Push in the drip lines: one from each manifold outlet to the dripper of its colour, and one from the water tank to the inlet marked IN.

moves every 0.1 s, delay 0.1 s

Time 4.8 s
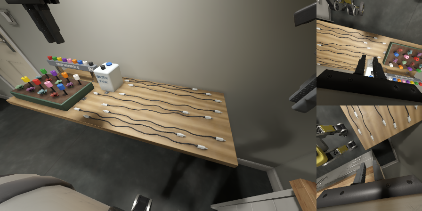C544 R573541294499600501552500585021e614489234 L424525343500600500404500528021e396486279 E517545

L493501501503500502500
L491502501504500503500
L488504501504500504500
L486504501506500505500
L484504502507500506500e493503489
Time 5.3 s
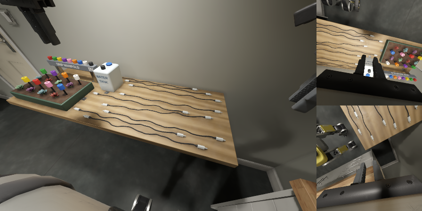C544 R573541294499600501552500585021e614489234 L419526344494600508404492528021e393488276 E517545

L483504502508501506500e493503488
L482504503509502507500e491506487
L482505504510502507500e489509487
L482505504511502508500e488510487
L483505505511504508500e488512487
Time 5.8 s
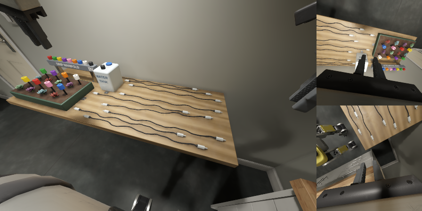C544 R573541294499600501552500585021e614489234 L409528346482595525407475528021e388491269 E517545

L486504506512505509500
L489503508514506509500
L493501509515508509500
L498500510516510509500
L505498512518512509500
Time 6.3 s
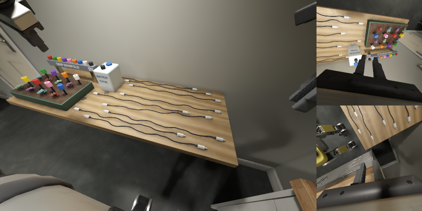C544 R573541294499600501552500585021e614489234 L405530350472581552417453530021e381500263 E517545

L512494514520513509500e489523493
L519488516522515508500e491524497
L527482520524518507500e492526501
L535474524527521506500e493528505
L543465525531524505500e495529509
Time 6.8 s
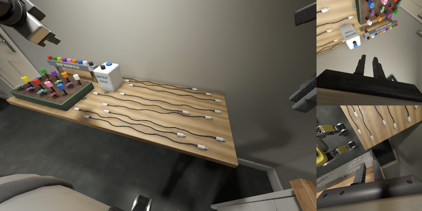C544 R573541294499600501552500585021e614489234 L414523358482552583433432528021e377511261 E517545

L550457523533526504500e497526512
L554453518533528504500e500523516
L556453510532528505500e502521519
L556454501531527507500e503517520
L558457492530527509500e505514521
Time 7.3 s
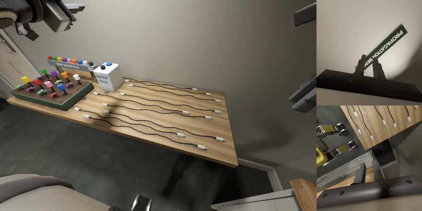C544 R573541294499600501552500585021e614489234 L445498367531492595452413508021e376526271 E517545

L561462481531528511500e507511523
L563469471531528514500e508509523
Re500498500 L564478462531528516500e510505524
L564486454531528518500
L563497447532529521500
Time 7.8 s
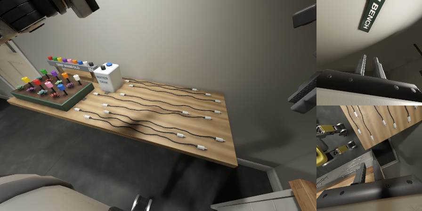C544 R573542294499600501552500585021e614489234 L479484351577464552473407476021e381530284 E517545

L557509445531528523500
L549522446530526524500
L542532448529525525500e514489520
L533541453528524527500e514484518
L523546459527522528500e515481516
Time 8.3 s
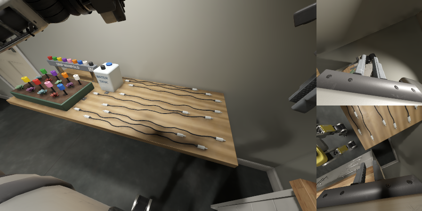C544 R573541294499600501552500585021e614488234 L503494325599488499490421439021e387526294 E517545

L513551467525521529500e514481514
L504553475524519530500e514478511
L495552484523517530500e513479509
L487549491521515530500e513478507
L480545498519513529500e512478504
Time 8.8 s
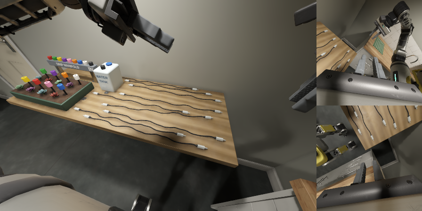C544 R573541294499600501552500585021e614489234 L506521311584547473498453412021e394516301 E517545

L475538505517511528500e513478503
L472531510516509528500e511480502
L470525512515508527500e511478500
L470519513513506525500e509481499
L470513514511504522500e508483498
